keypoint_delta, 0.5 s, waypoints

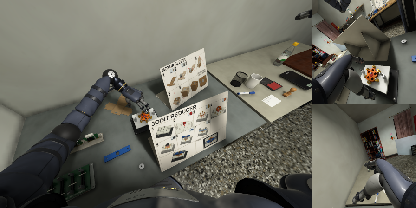R 441 69 372, -1 40 92, 94 -31 14, 96, tips 15 -12 123, 21 106 124, 4 106 125, -13 107 122, -28 104 102. L -101 520 376, 20 98 -9, -89 21 41, 96, tips 15 12 123, 24 -104 125, 6 -106 126, -10 -40 66, -21 -39 60. Base. Camera 654, 0 79 62, 100 0 0

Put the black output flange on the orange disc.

R500500500 L433502513532496478495498534t500480502i500516501m500516500r500500500l500500500 B500500500
